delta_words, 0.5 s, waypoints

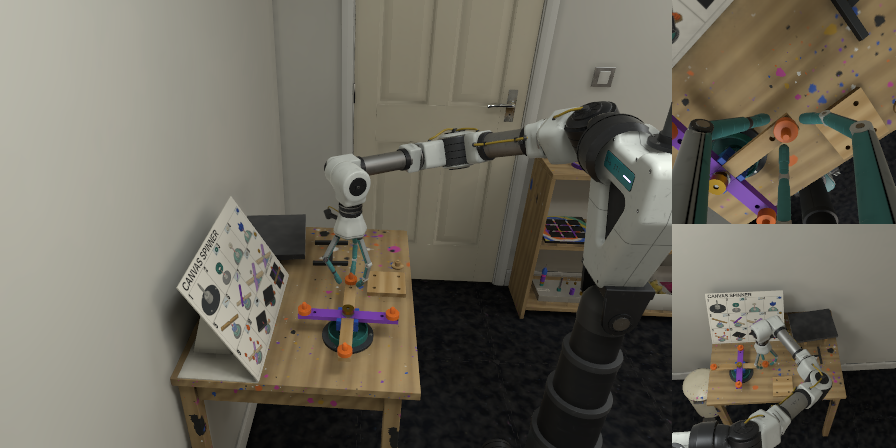R 35 816 1121, 0 100 0, 96 0 27, 46, tips 0 -28 199, 25 16 200, -27 16 200. Base. Camera 900, 0 50 87, 100 0 0

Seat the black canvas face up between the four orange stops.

R up 20 away 1 open 6t500496501i503501500m498501500 B500500500
